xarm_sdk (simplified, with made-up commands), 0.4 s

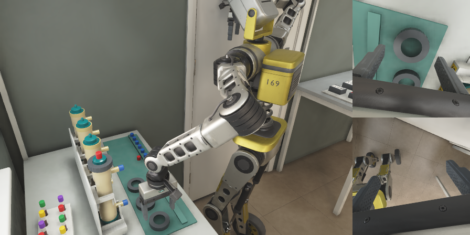R 275 -318 1226, 3 -7 -100, 13 -99 7, 110. L 102 535 824, 0 0 -100, 45 89 0, 84. Base. Camera -291 1003 1503, 50 -72 -48, -82 -58 1
right.set_servo_cartesian([275.3, -318.0, 1225.9, 175.9, -1.1, 7.5])
right.set_gripper_position(850)
left.set_servo_cartesian([102.3, 535.1, 824.4, -179.9, 0.2, 153.1])
left.set_gripper_position(648)
base.move(0.0, 0.0, 0.0)

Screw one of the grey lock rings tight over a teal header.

right.set_servo_cartesian([275.2, -318.3, 1225.7, 175.9, -1.1, 7.5])
left.set_servo_cartesian([102.5, 534.7, 816.4, -180.1, 0.2, 153.2])
base.move(-0.1, 0.0, 0.0)
